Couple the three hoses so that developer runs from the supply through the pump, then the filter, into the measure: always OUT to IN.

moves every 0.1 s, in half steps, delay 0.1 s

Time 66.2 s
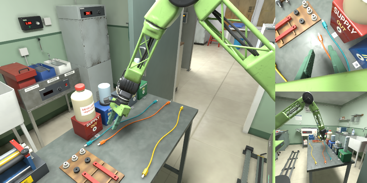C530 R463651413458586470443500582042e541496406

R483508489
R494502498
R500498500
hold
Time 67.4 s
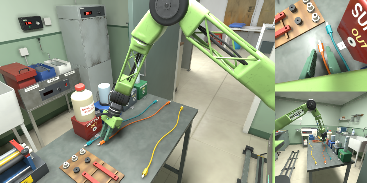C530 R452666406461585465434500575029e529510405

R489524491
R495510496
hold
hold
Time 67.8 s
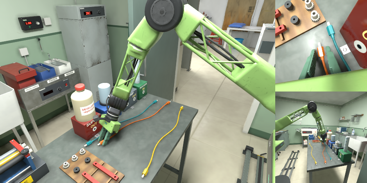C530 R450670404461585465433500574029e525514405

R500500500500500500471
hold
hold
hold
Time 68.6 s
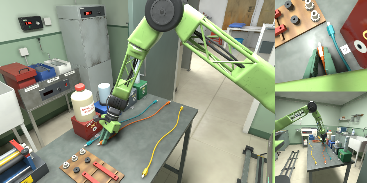C530 R450670404461585465433500574017e525514405

R500480503500508500500
R500460503500516500500
R500448503498522499500
R500452503497530498500
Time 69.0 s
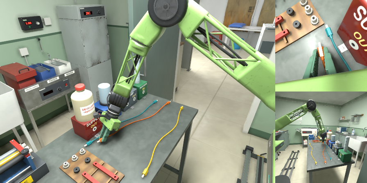C530 R450665404459585468439500579017e527511403

R499466504498534499500
R500482503498536499500
R499498504498536499500
R501500506497536500500
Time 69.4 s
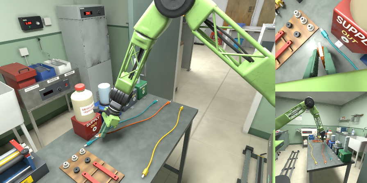C530 R450659405453585478462503592017e531503399

R502500507497536500500
R502500507498538499500
R502500504498538499500
R502500504497536500500
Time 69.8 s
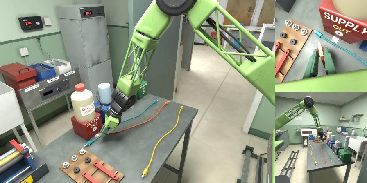C530 R451659407448585490489505599017e531501395

R502500507497536500500
R504500508497534500500
R503498505497532500500
R502500504498532499500
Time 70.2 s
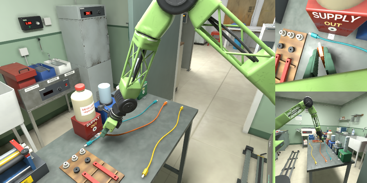C530 R451659408447585501512507599017e531500391

R502498504500532500500
R503498505499532502500
R502500507497532500500
R498504509497532500500
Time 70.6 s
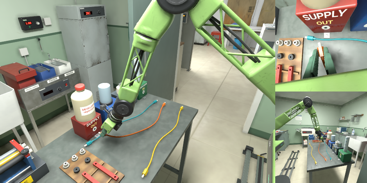C530 R452659409449585513538508592017e530499387

R493506512499530502500
R488510516499524502500
R482510516500518500500
R486510512500510500500
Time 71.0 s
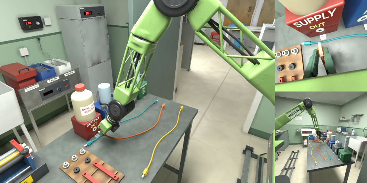C530 R450660412452585522555510583017e528501384

R492506507
hold
hold
R498500499
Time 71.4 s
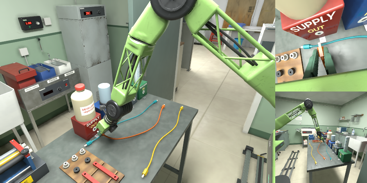C530 R448661413452585523557510581017e526503385

hold
R500500500
hold
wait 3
R497500510
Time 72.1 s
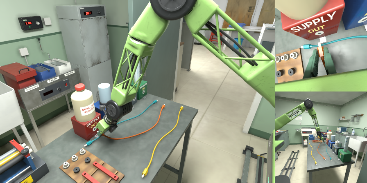C530 R448661413452585523557510581017e526503385

R492500519
R488500521
R486500514
R486500512
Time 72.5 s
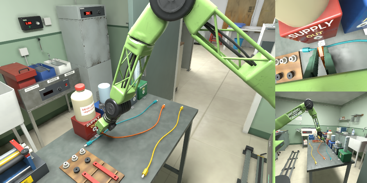C530 R446661416452585523557510581017e526504387

R487500510
R487500510
R484500510
R483500512
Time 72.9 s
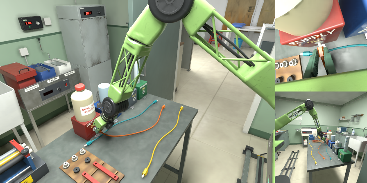C530 R443661419452585523557510582017e525505388

R482500514
R479500514
R478500515
R474500517
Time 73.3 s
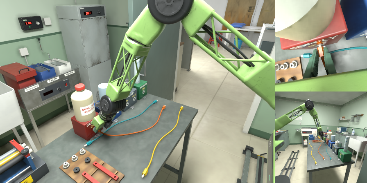C530 R442661420454586522557510582017e525506389

R472500519
hold
hold
R488500509
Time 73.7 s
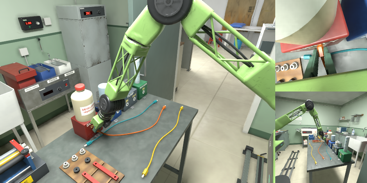C530 R441661420454586522557510581017e525507389

R495500503
R499500502
R503500500
hold
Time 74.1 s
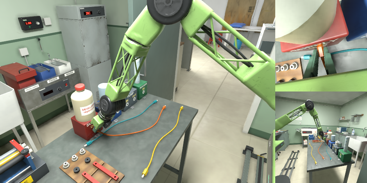C530 R441661420453585522557510582017e525507389

hold
R503500500500502500516
hold
hold
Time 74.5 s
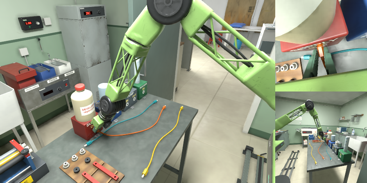C530 R441661420453585523558510581022e525507389

R501500498
R503496500500500500509
R510482497502500501500
R518466494502502501500
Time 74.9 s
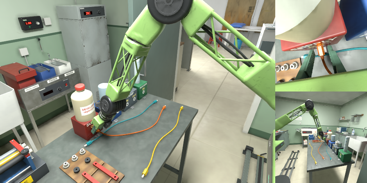C530 R442661420453585523558510581042e525506389

R531456496500508500500
R542454505500516500500
R550462514501522498500
R566480532501528496500
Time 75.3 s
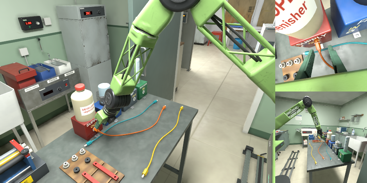C530 R449651420454584528564510576042e531498386

R581496549501534496500
R588502557501538498500
R589504555501538498500
R589506558501538496500
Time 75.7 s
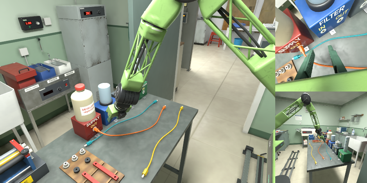C530 R466650430464585539582508557042e537493388

R589506558501538496500
R591504556502538497500
R589504555502538497500
R589506555501538496500
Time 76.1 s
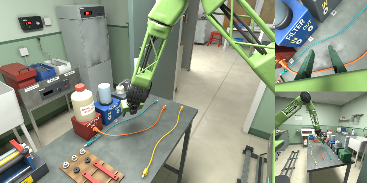C530 R483651441476585546593506536042e541491394

R589506555500538497500
R590506553500538497500
R589504552501538496500
R589504552501538496500
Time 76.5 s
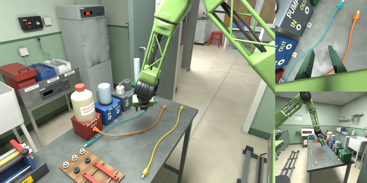C530 R505652454494586551600504504042e546490402

R590504551501538496500
R590504551500538497500
R588504549500536497500
R585504547501534496500
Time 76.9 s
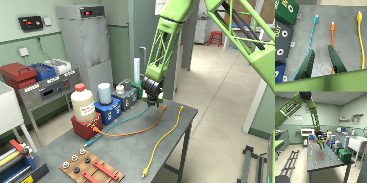C530 R525653465511586550597502476042e551489412

R575502541501532496500
R555502531500524497500
R535502520500516500500
R517500508
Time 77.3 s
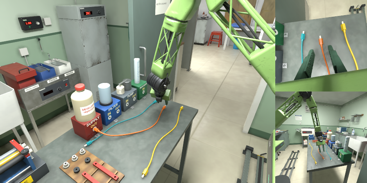C530 R538653473522586547591500458042e556490420

R506500502
hold
hold
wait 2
R498500499
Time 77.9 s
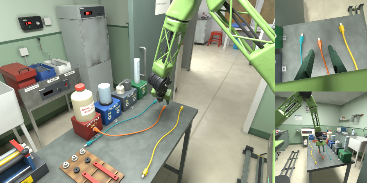C530 R541653474523585547589500455042e557490422

hold
hold
hold
R499512507500504500500
R499528514500506500494
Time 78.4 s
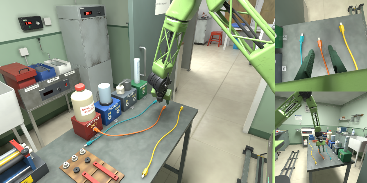C530 R541653474523585547589500455042e557490421

R499546524500506500500
R503554528500506500491
R510554526
R511546521
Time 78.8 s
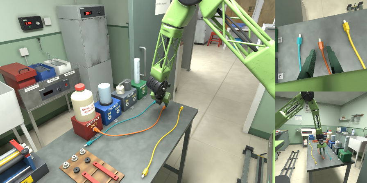C530 R541662478525585545587500451029e553498428

R509532517
R506522512
R503512505
hold
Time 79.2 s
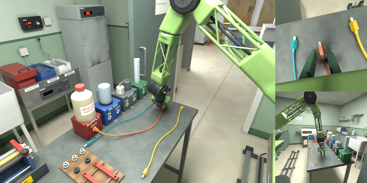C530 R543670482526585545587500450029e551504434

hold
R500498500500500500471
hold
hold
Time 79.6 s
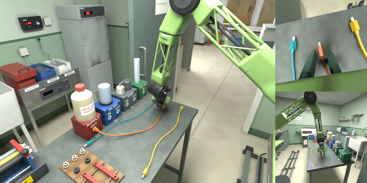C530 R543670483526585545587500450028e551505434

hold
hold
hold
hold
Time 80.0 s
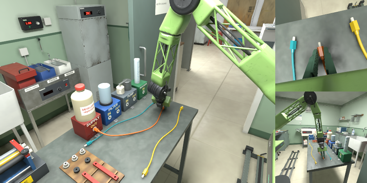C530 R543670483526585545587500450017e551505434

hold
R491482498500492500500
R482464496500484500500
R472450493500478500500
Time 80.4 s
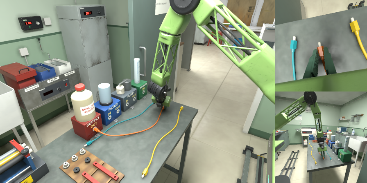C530 R542669483525585546588500452017e551503433

R465452493500472500500
R459466491500466500500
R459482491500464500500
R455494493500464500500
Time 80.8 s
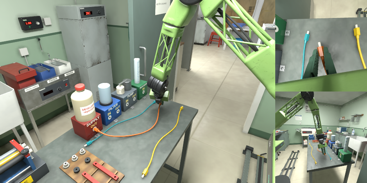C530 R535659481515585550596500472017e554496427

R455498490500464500500
R454500487500462500500
R456502488500462500500
R457500489500464500500
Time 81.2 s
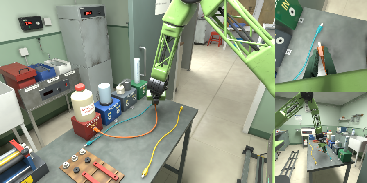C530 R525659479501585552600499499017e554495424

R456500488500464500500
R454500487500464500500
R454500487500464500500
R454500487499464502500
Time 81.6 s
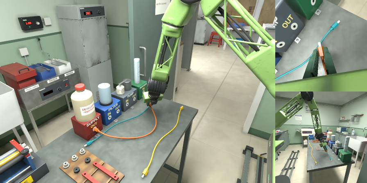C530 R516659476487585551596499527017e553495423

R457498487499464502500
R457498487500462500500
R456500485500462500500
R457502484500464500500
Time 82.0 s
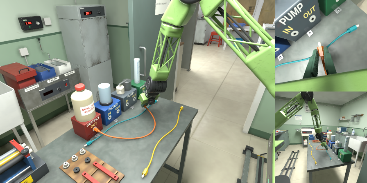C530 R507658473475585546587499549017e552495423

R457500487500464500500
R456502491499466502500
R458506498499468502500
R463510504500474500500
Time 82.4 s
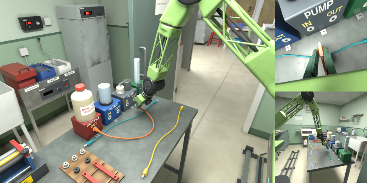C530 R496659470463585536568499573017e552496424

R473510509500484500500
R484508508500492500500
R493502505
R496500502
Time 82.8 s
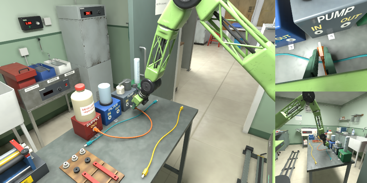C530 R490661471458585531558499581017e551499427

hold
hold
hold
R496500512
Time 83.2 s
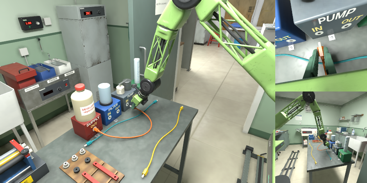C530 R490661472458585531558499582017e550499427

R490500520
R488500519
R487500513
R486500512
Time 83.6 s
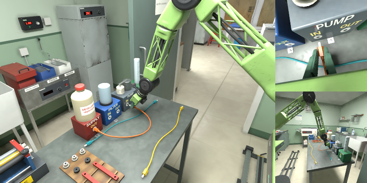C530 R488661474458585531558499582017e550500428

R485500509
R485500509
R484500510
R486500512
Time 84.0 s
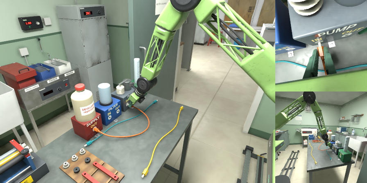C530 R485661477458585531558499582017e549502429

R482500514
R476500517
R476500517
R474500520
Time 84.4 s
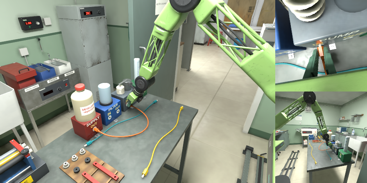C530 R483661478460587530558499582017e549502429

R473502522
hold
hold
R487500510
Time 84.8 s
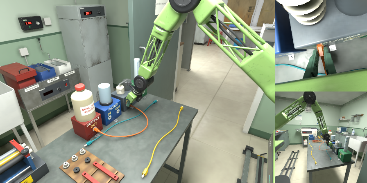C530 R482661479460587529558499582017e549503429

R493500505
R499500502
R503500500
hold
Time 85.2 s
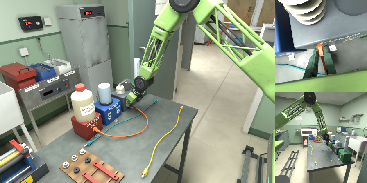C530 R482661479459586530558499582017e549503429

hold
R504500498500500500516
hold
hold
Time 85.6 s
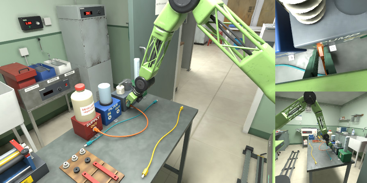C530 R482661479458585531558499582019e549503429

hold
R502490497500500500509
R511474493
R521458489500506500500
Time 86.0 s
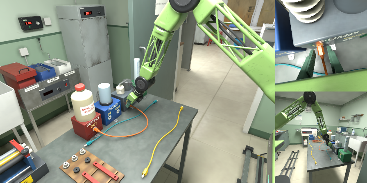C530 R483660478458585531558499582040e549502429

R529454489500516500500
R531456489500522500500
R530472498500524500500
R532490505500526500500
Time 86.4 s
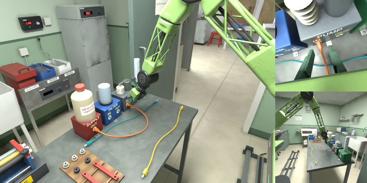C530 R488652476460585534564499577042e554493423

R531502509500528500500
R535502510500532500500
R540502511498536499500
R540504511500538500500
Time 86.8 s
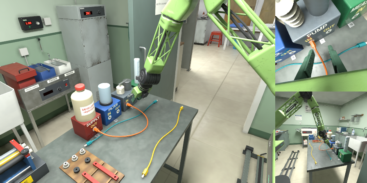C530 R495650477469585542580500560042e555491422

R541504509500538500500
R540504511500538500500
R537504514500538500500
R533506513501538498500
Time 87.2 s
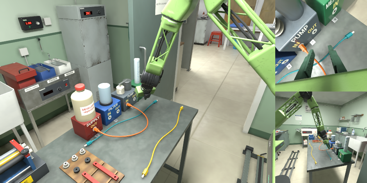C530 R503650480480585548592500538042e555491421

R532504515501538498500
R530504516500536500500
R529504518500536500500
R526504518500538500500
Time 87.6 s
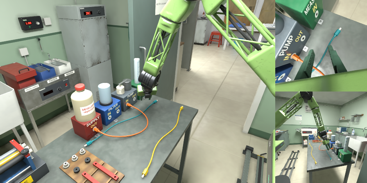C530 R511651483496585552600500507042e554493422

R525504517500538500500
R525504520500538500500
R522504520500538500500
R520504520500538500500
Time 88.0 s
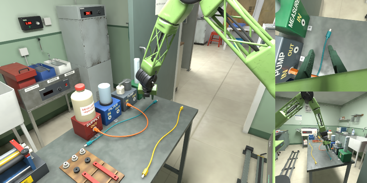C530 R517652487511585551598500479042e553495424

R520502520500536500500
R518504519500534500500
R516504518500532500500
R513502513501526498500
